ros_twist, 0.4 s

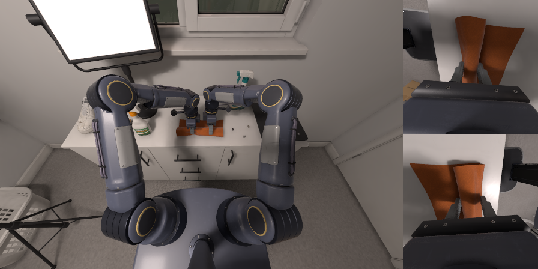R 505 -51 27, -23 0 -97, -97 0 23, 46. L 504 54 28, -4 0 -100, 100 0 -4, 31. Base. Head 0 56. Camera 45 0 663, 56 0 -83, 0 -100 0

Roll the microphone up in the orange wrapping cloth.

right_twist: {linear: {x: -0.004, y: -0.002, z: -0.001}, angular: {x: -0.01, y: -1.32, z: 0.01}}
right_gripper: {position: 0.027}
left_twist: {linear: {x: 0.004, y: -0.001, z: 0.013}, angular: {x: -0.01, y: 1.32, z: 0.01}}
left_gripper: {position: 0.027}
cmd_vel: {linear: {x: 0.000, y: 0.000}, angular: {z: 0.000}}
head: {pan: 0.00, tilt: 0.00}
